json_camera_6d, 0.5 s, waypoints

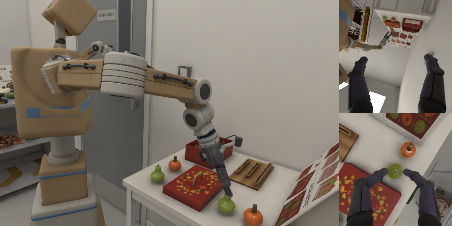R 173 219 661, 39 90 16, -16 24 -96, 34, tips 0 -26 146, 0 25 147. L -256 -259 1271, 55 55 -62, 69 12 72, 126, tips 0 75 146, 0 -74 147. Base. Camera 450, 5 -97 -25
{"right": {"position": [0.173, 0.219, 0.661], "rotation": [0.906, -0.352, -0.236, -0.155, 0.242, -0.958], "gripper": 0.034, "thumb": [0.000, -0.026, 0.146], "index": [0.000, 0.025, 0.147]}, "left": {"position": [-0.256, -0.259, 1.271], "rotation": [-0.470, 0.825, 0.314, 0.688, 0.120, 0.715], "gripper": 0.126, "thumb": [0.000, 0.075, 0.146], "index": [0.000, -0.074, 0.147]}, "base": [0.000, 0.000, 0.000]}

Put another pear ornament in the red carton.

{"right": {"position": [0.171, 0.241, 0.668], "rotation": [0.906, -0.351, -0.236, -0.155, 0.243, -0.958], "gripper": 0.016, "thumb": [0.000, -0.016, 0.146], "index": [0.000, 0.016, 0.147]}, "left": {"position": [-0.256, -0.259, 1.271], "rotation": [-0.469, 0.825, 0.315, 0.689, 0.119, 0.715], "gripper": 0.126, "thumb": [0.000, 0.075, 0.146], "index": [0.000, -0.074, 0.147]}, "base": [0.000, 0.000, 0.000]}
